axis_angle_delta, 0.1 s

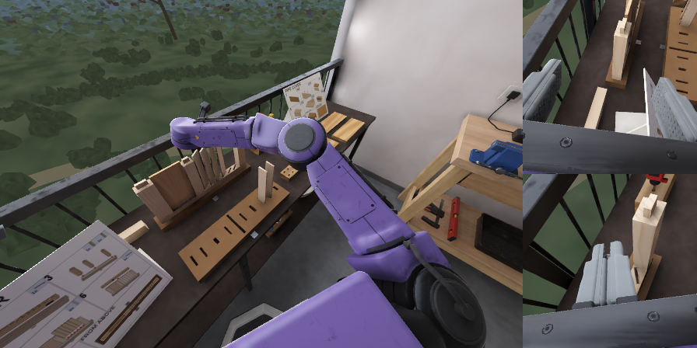R 736 -100 1078, 67 -47 -57, -57 -82 0, 5. L 490 396 1179, 52 -70 -49, -84 -53 -15, 94. Base. Camera 123 -31 1483, 62 -27 -73, -40 -92 0

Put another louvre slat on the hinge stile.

right position: 0.0 0.0 -0.7; rotation: -0.14 -0.15 0.98 0.1; gripper: 0.0
left position: 0.0 0.0 0.0
base: 0.0 0.0 0.0
